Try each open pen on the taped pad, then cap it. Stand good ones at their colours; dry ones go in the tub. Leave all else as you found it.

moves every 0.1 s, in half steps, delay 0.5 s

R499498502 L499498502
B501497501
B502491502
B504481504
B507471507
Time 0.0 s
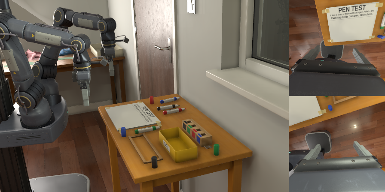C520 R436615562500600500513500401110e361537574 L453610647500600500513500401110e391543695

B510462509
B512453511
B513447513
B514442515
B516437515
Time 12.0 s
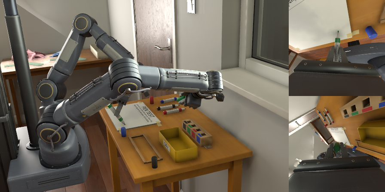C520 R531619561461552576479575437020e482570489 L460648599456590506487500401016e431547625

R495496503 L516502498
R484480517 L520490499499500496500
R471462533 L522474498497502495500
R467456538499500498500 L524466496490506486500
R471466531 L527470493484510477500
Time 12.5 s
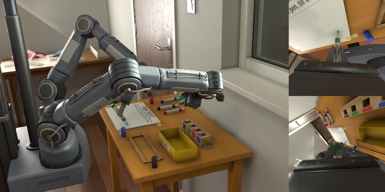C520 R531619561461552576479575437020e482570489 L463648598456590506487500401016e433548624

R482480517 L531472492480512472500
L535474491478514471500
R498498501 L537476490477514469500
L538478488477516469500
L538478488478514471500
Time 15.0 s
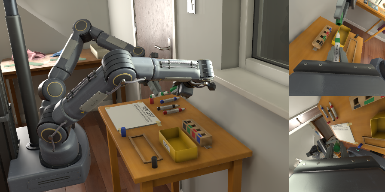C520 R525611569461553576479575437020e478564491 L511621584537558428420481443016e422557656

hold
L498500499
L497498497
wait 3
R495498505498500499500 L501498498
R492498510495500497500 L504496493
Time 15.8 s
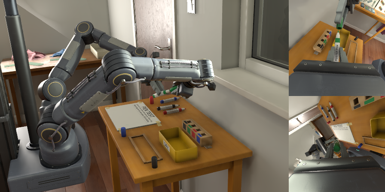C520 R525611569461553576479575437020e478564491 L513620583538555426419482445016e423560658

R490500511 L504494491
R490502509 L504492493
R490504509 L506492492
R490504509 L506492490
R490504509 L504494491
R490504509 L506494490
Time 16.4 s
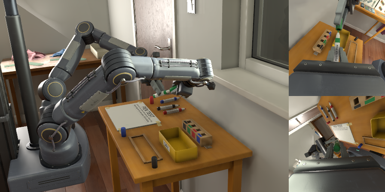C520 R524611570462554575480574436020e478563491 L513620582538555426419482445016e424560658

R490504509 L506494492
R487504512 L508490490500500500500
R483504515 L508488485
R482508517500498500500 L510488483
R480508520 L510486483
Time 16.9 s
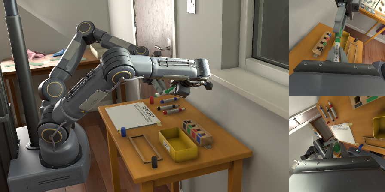C520 R522612572462555575480574436020e477563492 L515618580538555426419482445016e426560656

R480508518 L508486483
R485504514 L505490488
R490502509 L500494494
R493498504 L498496499
R498498499 L494500502
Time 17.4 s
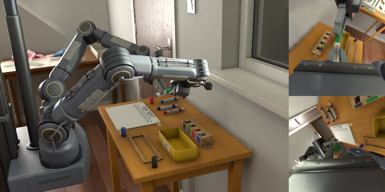C520 R522613572463555575480574436020e477562491 L516618580537557426418482445016e427560655

L495500503
R499498498
hold
hold
R501498496500502500520
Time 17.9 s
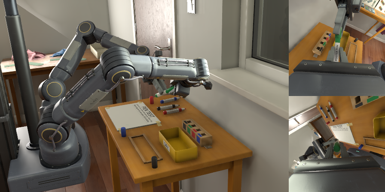C520 R522612572462555575481574436020e477562492 L515618580538556426418482445016e426560656

hold
hold
hold
hold
R498498501
R504492493
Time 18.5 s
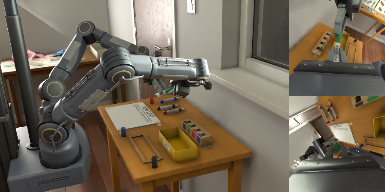C520 R522612572462555574481574436020e477562492 L515618580538555426419482445016e426560656

R515482477
R523476461499500498500
R526476452496498493500
R525484446490498486496 L501502487504502501500
R521498440484498477500 L507508465509506502500
R516514436482498472500 L512516439517512502500
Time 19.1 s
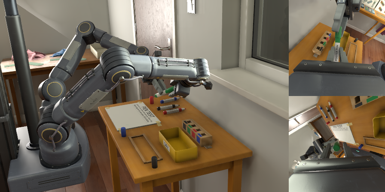C520 R523612571462555575480574436040e477562492 L515618580538555426419482445016e426560656

R513524434482498470500 L516524421523516500500
R510528435480498470500 L518530412527518501500
R508532438479498468500 L519534410530520502500
R507532440480498470500 L518536414529518500500
R507534440480500470500 L519542416529518500500
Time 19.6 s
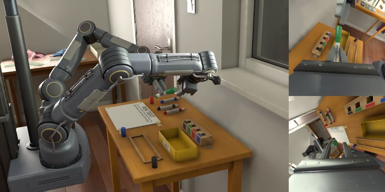C520 R529608559467563571488571431036e475561490 L516619577536558427418483446016e428559654

R505536443480500470500 L517550425529518500500
R503538443480498470500 L515560432527520501500
R502534448482498472500 L510560452523516502500
R500530454486498477500 L503554474515510500500
R498520469490500486500 L500534492506504498500
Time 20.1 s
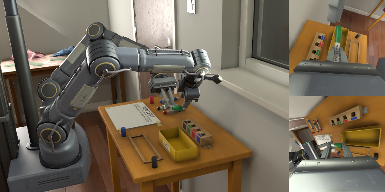C520 R532616542486581557507558419036e466555486 L521627555524574438410493457016e443560632

R499508488494500493500 L498514501
hold
L499498502500500500500
hold
hold
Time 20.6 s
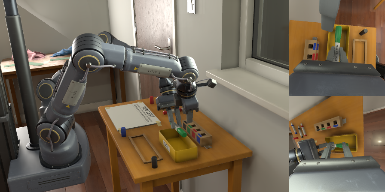C520 R534625527507590543521541411036e457549483 L524642540515587453404500470016e454568611

L501524502502498501500
L502548501505498503500
L502562501505498503500
L501556502
R496498501 L497542503
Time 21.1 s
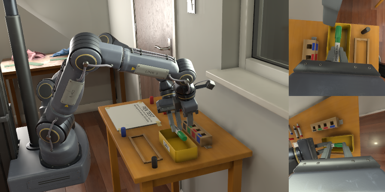C520 R534627526509591541522538410036e456549483 L525644540515587453404501471016e455569611

L497526503
L496512501
R498498501 L498504501
hold
hold
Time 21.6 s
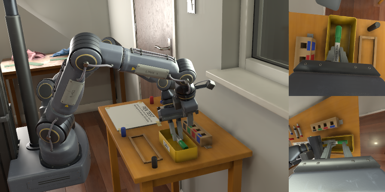C520 R534627526509591541522538410036e456549483 L525655540514589456405500470016e458574608

hold
hold
L499498502
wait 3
L499498502500500500510
L499498502500500500509
hold
hold
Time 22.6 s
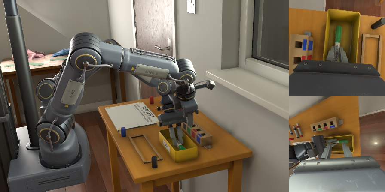C520 R534627526509591541522538410036e456549483 L525659540514589456405500470016e459575609

hold
hold
L496480501
L496452501
L497422503
L496404509
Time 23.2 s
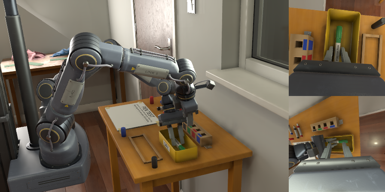C520 R534627526509591541522538410036e456549483 L526659540514589456405500470026e459575609

L492408531500500500519
L485428566
R496500518 L480454594
R495502545 L477468608498500501500
R493504574497500497500 L475478608
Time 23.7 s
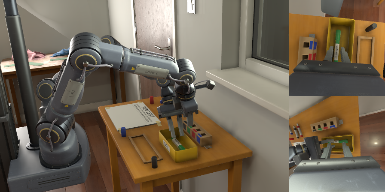C520 R534627526509591541522538410036e456549483 L525648541514589456405500470025e457571609

R491506596497500495500 L476484610
R489508605495500491500 L475488608498500499500
R491510606493500489500 L475492608
R491510606493498488500 L475494608498500499500
R494510607492498486500 L477496608
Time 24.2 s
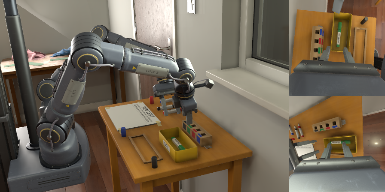C520 R534627531509591541522538410036e457549484 L521634561514588455405500469044e448561622

R493512603490500484500 L477500608498502501500
R493512605489500482500 L475502608498502501500
R493514605488498480500e517506578 L476502610498500499500
R493514605488498480500 L476502610498500499500
R494516601489500482500 L477506606498500501500
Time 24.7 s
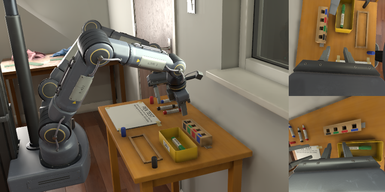C520 R532630559517592536526531408036e461548494 L516631589515587454405500469044e437557640

R493516605489500482500 L477508608498500501500
R494518601490500484500 L477512606498500499500
R493522603491498484500 L477514608
R492526600492498486500 L476518604
R492530602494498487500 L476522604498500501500
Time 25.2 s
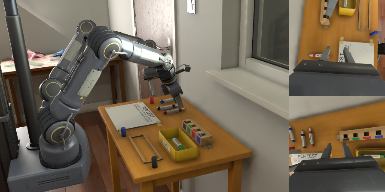C520 R531634586531591526530516406036e465549514 L510632618515586452405500470044e427558652

R494536595495500491500 L479530599
R493548589496500493500 L480540594
R494552564 L484548571
R495552535 L490552538
R498538509 L495540512
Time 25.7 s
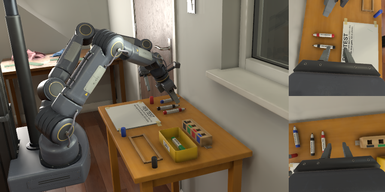C520 R530640614543588518532503405036e465555541 L504636646516585450405500470044e421562662

R499518498
L499502498
hold
hold
hold
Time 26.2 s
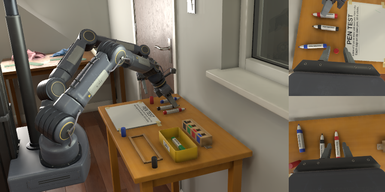C520 R529653631547587516532500405036e465568560 L501648665515585449405499470044e421571670

hold
R501498496 L498496494
hold
R499498496
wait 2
R499512498499498498500 L503524497
R499526498 L505548497
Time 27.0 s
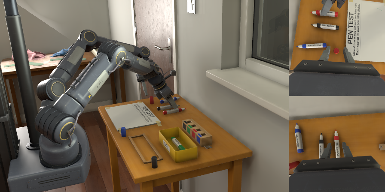C520 R529654631547587516533500405036e465569560 L501649665516585449405500470044e422572670

R499532498500498500500 L504554499
R499524498 L500538500
L499518498
R498504499
hold
R499498498500500500464 L498498499500500500460
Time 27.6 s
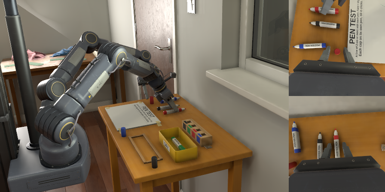C520 R529657631547587516533500406036e465570561 L502654664515585449405499470044e423575671

L498498499500500500460
L499498498500500500460
L499498496501500498462
hold
L498498499500500500500
hold
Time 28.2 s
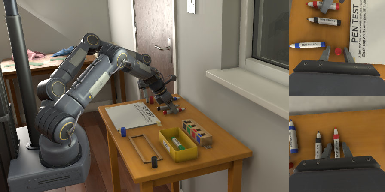C520 R529661631547587517534500406036e466571562 L502659664516585449405500470044e424577672

hold
hold
hold
R495472497 L499478496
R490444494499498502500 L498458494496498501500
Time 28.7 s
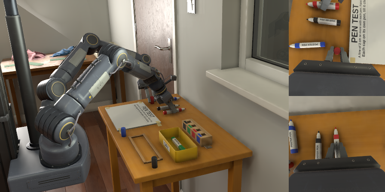C520 R529661631547587517534500406016e466571562 L502659664516585449405500470020e424577672

R471430483491494513500e507472465 L498448484488496507500
R451436472485488523500 L500452475476492513500
R436444463483486527500 L501458465469490515500
R427454460481484530500 L497462459467490515500
R422462455479484530500 L496464454467490517500
R419468453479484530500 L500466452467490517500
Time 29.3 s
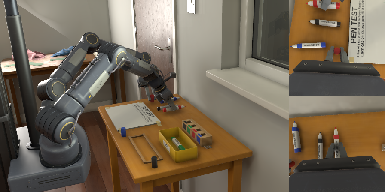C520 R528655631546587517534500406016e465568560 L502655664516584449405499470020e423575671

R415472453480484532500 L501466450467488517500
R417476452480486532500 L499470451467488517500
R416480448477486531500 L499472451467490517500
R411484447477484531500 L501472450465490516500
R412490449479484530500 L501470450467490515500
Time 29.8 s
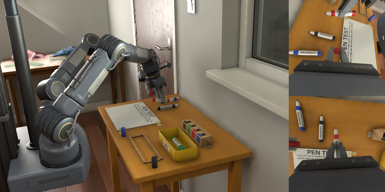C520 R512642622524597507546495411016e466561550 L501645656511571430409478465020e425578672

R414496451480484532500 L501474450469490517500
R416508450480484532500 L502478452473490514500
R421520451479484530500 L501480458478492510500
R438534463482488526500 L500486475489496505500
R460544475487490520500e523530515
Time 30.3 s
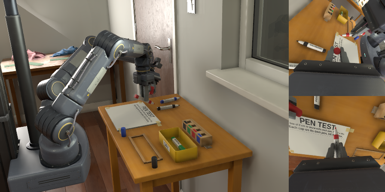C520 R491636610497599490560494420016e465556545 L502637643509548413418454466020e426581673

R482544486 L499498496500500500500
R494532493
R497514497500500500500
hold
R499500498
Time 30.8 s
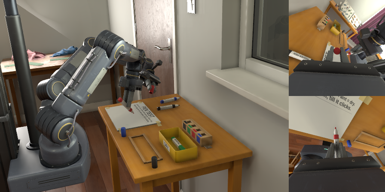C520 R471639599474592471571498430016e466557545 L502632633511530405426439472020e425582675

hold
hold
hold
R499500498
R499504498
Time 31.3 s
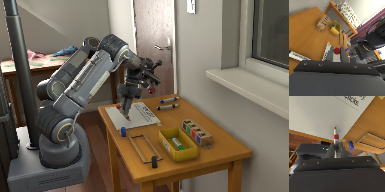C520 R468647597470590468573500431016e469561546 L502632633511529405426439472020e425582675

R499508498
R498508499
R498508499
R499508496
R499498498
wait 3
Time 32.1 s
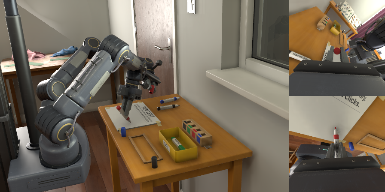C520 R468648597470590468573500431016e469562547 L502632633511529405426439472020e425583675

hold
hold
R500500500
R502504501
R507504504
R510504508
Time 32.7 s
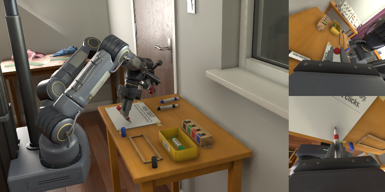C520 R468648597470590468573500431016e469562547 L502632633511529405426439472020e425583675

R511504510
R511504510
R511504511
R511504510
R511504510
R511504510
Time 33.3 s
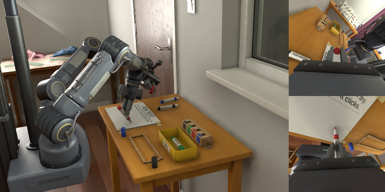C520 R469648598470589467573500432016e469563548 L502632632511529405426439472020e425583675

R511504510
R511504510
R511504510
R511502510
R514486513503500497500
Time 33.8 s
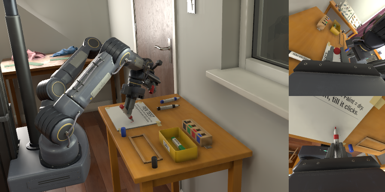C520 R472648601469589467573500431016e470565550 L502632632511529405426439472020e425583675

R516468514507498496500
R520456507517496493500
R524456496524492489500
R525458485531490485500
R523462479533490485500 L500494494
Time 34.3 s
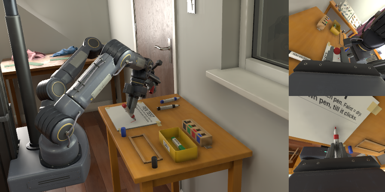C520 R475648604470590467573500431016e470567553 L502632633511529405426439472020e425583675

R523466471536490486500 L503476474497498503500
R524470467534490487500 L507452450491498505500
R524470465535488484500 L511432427484496509500
R520470466535488484500 L512422414476492513500
R519472464534490487500 L509422404471490516500
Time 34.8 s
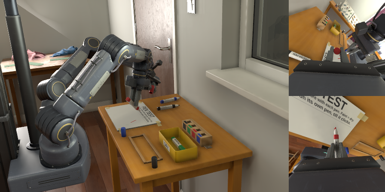C520 R480639605478596481576505436016e469560544 L502632633511529405426439472020e425582675

R519474462534490487500 L508426400469492517500
R519474462533490485500 L504442398475494513500
R518474460535490484500 L499458395480494510500
R516474460536490486500 L491482413489496505500
R516476460536488486500 L487502437495498503500
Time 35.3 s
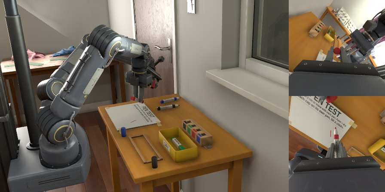C520 R486631597492599511584513447016e464548521 L505620619513520403431431477020e425577672

R516476460533488485500 L489508468
R516476460533488485500 L495504489
R514474461534490487500
R514476459534490487500
R514478459529492486500
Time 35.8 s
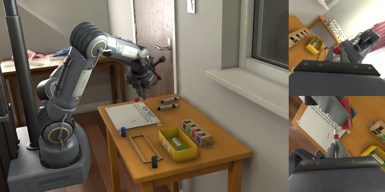C520 R491625588501593538589516458016e455543498 L505607595517502401440421488020e426573669

R514482461522492488500
R506488478511496495500
R502494491
hold
hold
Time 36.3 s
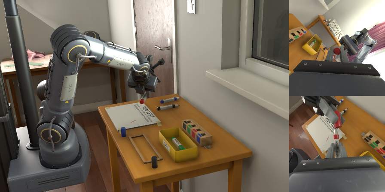C520 R496618577508574567595515473016e444543483 L504608589518501402441420489020e426574668

hold
hold
R496500501
R496502501 L498500501
hold
hold
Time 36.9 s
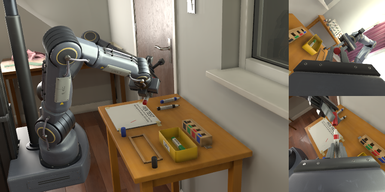C520 R498616571509566574597512477016e440543480 L504608589518501402441420489020e426574668

R498498499
hold
R499496504 L497502495
R501494510 L493506489500502500500
R502494514 L494506485
R503494512 L494504485
R503494512 L494502485
R501494512 L494502487
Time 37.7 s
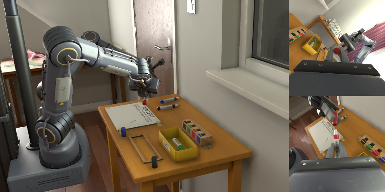C520 R498616572509567574597512477016e440543480 L504608589518501402441420489020e426574669

R504494514502500499500 L494504485
R502494514 L494504485
R503490518 L490504480
R504488522 L489506474
R503488520503500497500
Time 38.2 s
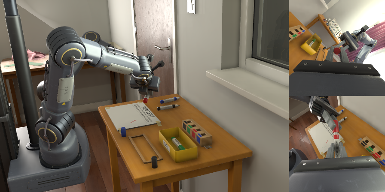C520 R498615575509567574597513477016e443544480 L503609586517501401441420489020e427574668

hold
R499490513 L488502478
R498494507 L492500486
R498496501 L494498493
R497498495 L498498499
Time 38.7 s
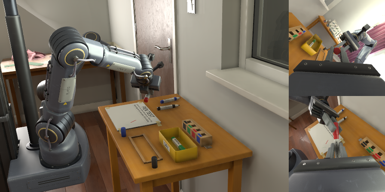C520 R499615576508568573597513478016e445544481 L503610586519500402441420489020e427575669

L496498501
hold
hold
R499498496499498498524 L499498502
hold
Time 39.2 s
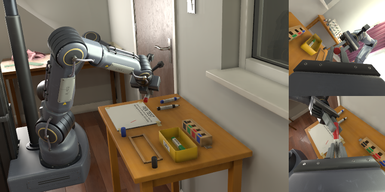C520 R499615576509567574597513477016e444544481 L503610586518501402441420489020e427574669

hold
hold
hold
hold
R496488486
R495470464
